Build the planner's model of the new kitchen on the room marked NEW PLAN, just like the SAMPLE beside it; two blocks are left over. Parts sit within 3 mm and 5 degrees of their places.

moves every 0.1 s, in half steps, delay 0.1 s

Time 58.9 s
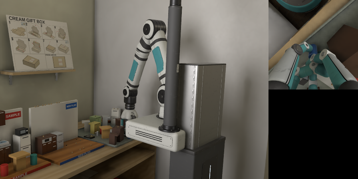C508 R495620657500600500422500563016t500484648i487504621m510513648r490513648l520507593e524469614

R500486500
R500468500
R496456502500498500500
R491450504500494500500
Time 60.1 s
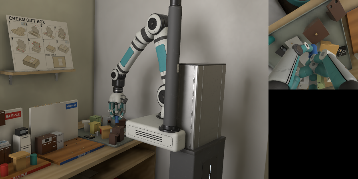C508 R474595653499600500407499537017t500484648i487504621m509514648r489513649l520507593e528464600

R398524432500456504500
R400532433500458504500
R405534436500460504500
R412536441500462504500
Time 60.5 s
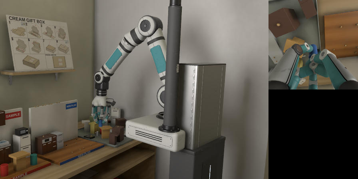C508 R451599639498600500400498505017t500485648i487504621m509514648r489513649l520507593e517467600

R425534446500470504500
R437528454500476504500
R448524463501482503500
R455522470499486502500
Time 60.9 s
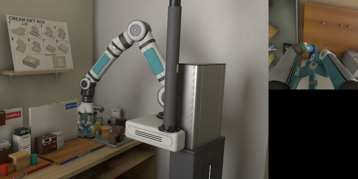C508 R434606627496600499402496482017t500485648i487504621m509514648r489513649l520507593e504473599

R464520475499490502500
R472518480501492503500
R481518486
R489520491499498502500
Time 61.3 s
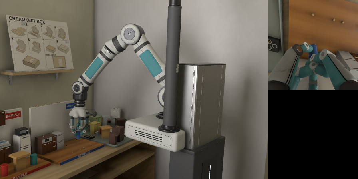C508 R425611622496600499404495473017t500485648i487504621m509514648r489513649l520507593e497477598

R497512498
hold
hold
R503498499
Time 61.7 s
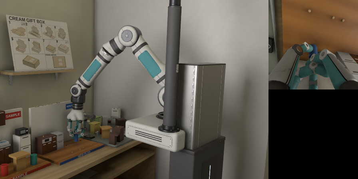C508 R423614621495600499404495472017t500485648i487504621m509514648r489513649l520507593e494479599

hold
R503502499
R502504501502498501500
R502506501
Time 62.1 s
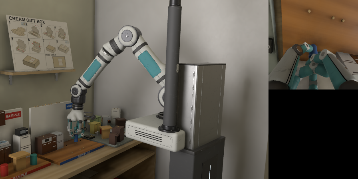C508 R423615620495600499404495472017t500485648i487504621m509514648r489513649l520507593e494479599

R503506499
R503506499
R503506499
R502506501
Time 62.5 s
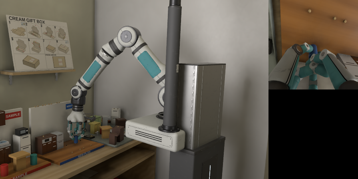C508 R423617620495600499404495472017t500485648i487504621m509514648r489514649l520507593e493480599

R502506501
R502504501
R503500499
Rt500503497m499497498r503497497
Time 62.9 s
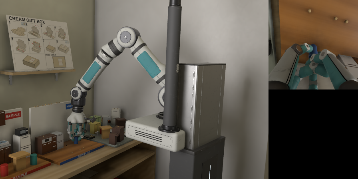C508 R423618620495600499404495472017t500485648i487504621m509514648r489513649l520507593e493481599

Rt500500499m500495497r505496497
Rt500488501m505505500r500503499
Rt500487502r497507500
Rt500487501m502507500r497507500
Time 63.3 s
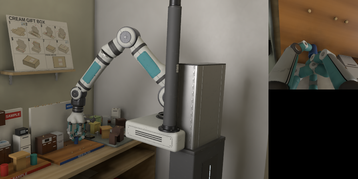C508 R423618620495600499404495472026t500475648i487504621m513516648r490515647l520507593e493481599

Rt500489500m503505499r496506499
Rt500498499m501502499r497502499
Rt500506497r498500499
Rt500508498
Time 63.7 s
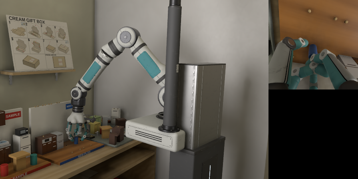C508 R423618620495600499404495472037t500469648i487504621m514520647r486520647l520507593e493481599

hold
hold
Rt500501500
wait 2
R502482501
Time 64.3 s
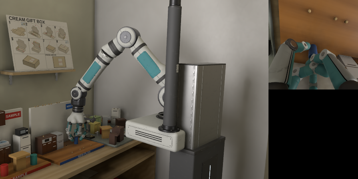C508 R423618620495600499404495472033t500475647i487504621m514520647r485519646l520507593e493481599

R503466502
R508458505500502500500
R517460511500504500500
R532468524500506500500
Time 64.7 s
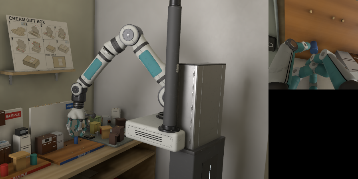C508 R424612621495600499404495473033t500475647i487504621m514520647r485519646l520507593e496478598

R551476536500506500500
R568478549501510498500
R582476558499514497500
R595474566499518497500
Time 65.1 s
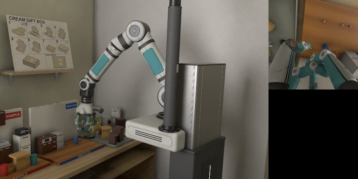C508 R438606632495600500402495480033t500475647i487504621m514520647r485519646l520507593e507472600

R604474572499520497500
R607478574499522497500
R608482576499524497500
R609486575502524497500
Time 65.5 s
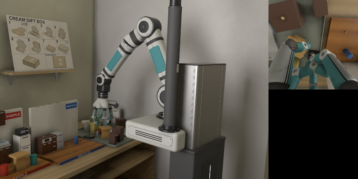C508 R461601647496600499400496497033t500475647i487504621m514520647r485519646l520507593e520467603

R610492573502524497500
R613500572500524496500
R611506571499524497500
R609512568499522497500
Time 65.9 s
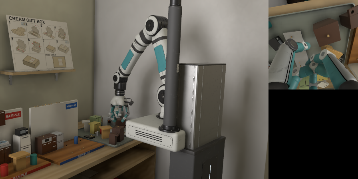C508 R485601663498600499401498515033t500475647i487504621m514520647r485519646l520507593e528466606

R605514565502520497500
R593514558502516497500
R580512550502514497500
R566510541502510497500
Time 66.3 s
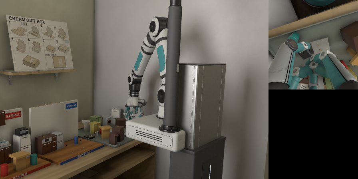C508 R505604675499600500404499527033t500475647i487504621m514520647r485519646l520507593e533467612

R554510534501508498500
R544514525501506498500
R533518516501504498500
R516522508
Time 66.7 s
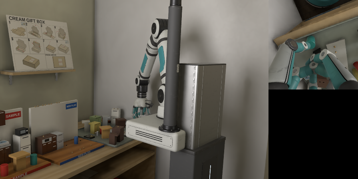C508 R515607681500600500405500532033t500475647i487504621m514520647r485519646l520507593e535468616

R506524501
R501516498
hold
hold
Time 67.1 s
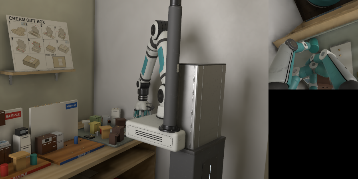C508 R515611681500600500405500532033t500475647i487504621m514520647r485519646l520507593e535470619

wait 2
Rt500494500m504505500r497505501
Rr497505501
Rr497505500
hold
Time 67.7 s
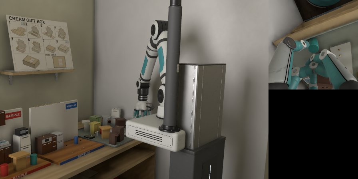C508 R515611681500600500405500532042t500470647i487504621m517524647r483523647l520507593e535469619

hold
hold
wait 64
R501514498
R501526498499502502500
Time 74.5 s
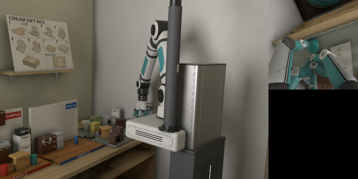C508 R515611681500600500405500532046t500469647i487504621m518525647r482525647l520507593e535469619

R500530500
R500526500
R501522498
R501516498
